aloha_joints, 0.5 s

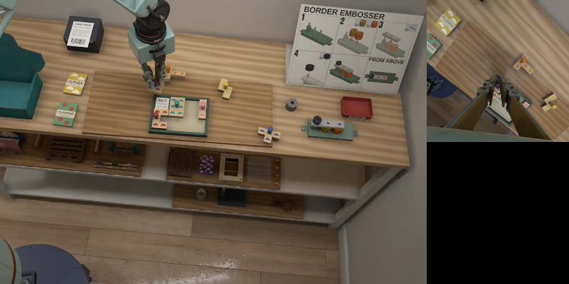R joints 50 50 99 2 32 -72, 548 -612 131, 0 2 -100, 35 -94 -2, 15. Torso joints 284. Base. Camera -320 -619 1375, 44 -11 -89, -14 -99 5
[0.875, 0.867, 1.732, 0.026, 0.556, -1.254, 0.09, 0.284, 0.000, 0.000, 0.000]

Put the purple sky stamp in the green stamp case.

[0.998, 0.936, 1.574, -0.006, 0.631, -1.500, 0.05, 0.284, 0.000, 0.000, 0.000]
